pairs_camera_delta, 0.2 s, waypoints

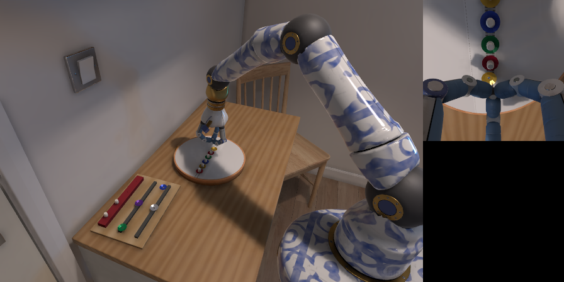R 3 3 969, -7 78 62, -64 -51 57, 5, tips 0 -11 132, 9 5 131, -9 5 131. Base. Camera 626, 3 -82 -58

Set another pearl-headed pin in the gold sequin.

position x=+6 y=+6 z=+11 rotation rx=-3.2 ry=+2.4 rz=-1.2 grip=-5 thumb thumb_x=+0 thumb_y=+7 thumb_z=-5 index index_x=-9 index_y=-5 index_z=-7 middle middle_x=+9 middle_y=-5 middle_z=-7 | base forward=+0 left=+0 turn_left=+0.0
